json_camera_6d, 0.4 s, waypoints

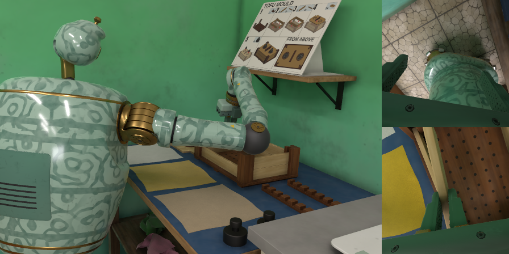R 140 12 1367, -12 85 51, 95 -5 30, 11. L -488 333 1420, -3 97 23, 97 8 -22, 110. Base. Camera 1307, 2 -97 -23
{"right": {"position": [0.140, 0.012, 1.367], "rotation": [-0.282, -0.522, 0.805, 0.951, -0.046, 0.304], "gripper": 0.011}, "left": {"position": [-0.488, 0.333, 1.420], "rotation": [0.231, -0.221, 0.947, 0.973, 0.079, -0.219], "gripper": 0.110}, "base": [0.000, 0.000, 0.000]}

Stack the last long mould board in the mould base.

{"right": {"position": [0.091, 0.004, 1.416], "rotation": [-0.422, -0.509, 0.751, 0.893, -0.089, 0.442], "gripper": 0.000}, "left": {"position": [-0.489, 0.334, 1.420], "rotation": [0.231, -0.222, 0.947, 0.973, 0.079, -0.219], "gripper": 0.110}, "base": [0.000, 0.000, 0.000]}
